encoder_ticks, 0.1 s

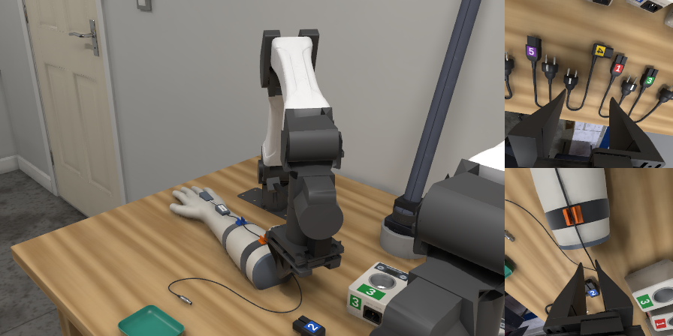R joints 51 25 88 67 92 -23, 290 -53 57, 2 -4 -100, -96 28 -3, 22. L joints 1 28 73 83 91 2, 398 294 110, -6 1 -100, -2 100 1, 75. Camera 805 419 543, -63 -67 -40, -73 69 -1
2629,2337,3054,2813,3099,1791,22,2060,2367,2873,2988,3080,2076,75

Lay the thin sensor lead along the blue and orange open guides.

2629,2337,3054,2796,3097,1791,25,2060,2367,2873,2988,3080,2076,75
